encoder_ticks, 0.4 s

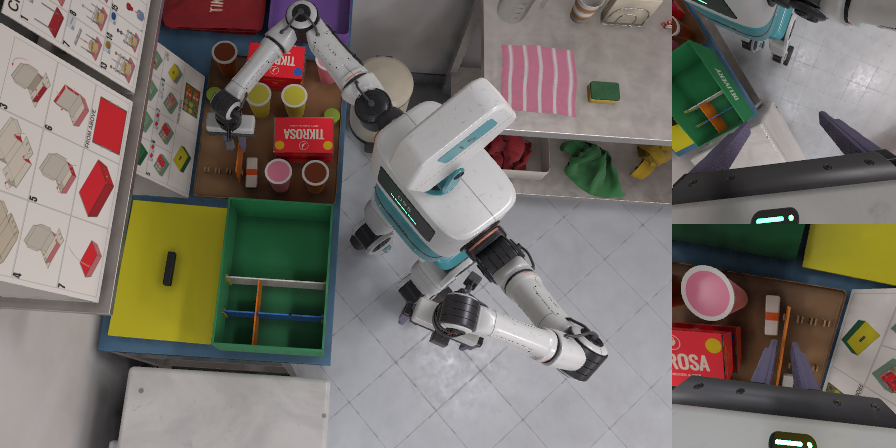R joints 74 95 -83 110 -92 81 -35, 337 -495 120, 0 0 -100, 76 -65 0, 25. L joints 161 52 -114 102 -41 115 -98, 298 273 494, 0 0 -100, -50 87 0, 128. Torso joints 396. Base. Camera 594 260 1836, -19 -22 -96, -80 60 3
2892,3127,1104,3296,1003,2971,1653,25,3883,2638,753,3205,1582,3356,932,128,396,0,0,2048

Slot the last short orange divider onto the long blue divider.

2829,3103,1055,3271,967,2862,1660,25,3883,2638,753,3205,1582,3356,932,128,396,0,0,2048
